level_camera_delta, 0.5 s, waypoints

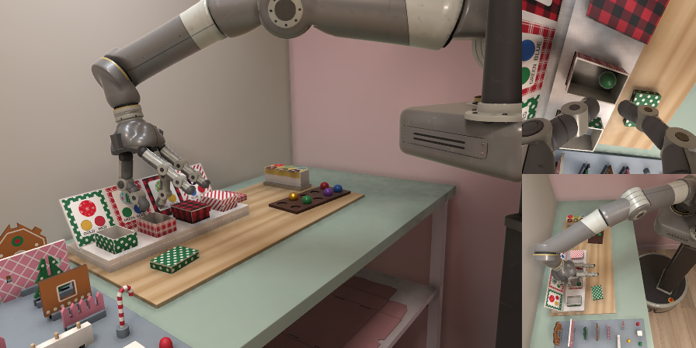R -254 258 873, 18 97 -14, 91 -22 -35, 21, tips 0 -23 176, 30 123 159, 0 21 178, -30 123 159. Base. Camera 371, -1 24 97, 100 5 0

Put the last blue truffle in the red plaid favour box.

R539501526500500501504t500498500i500502499m500502500r500501499
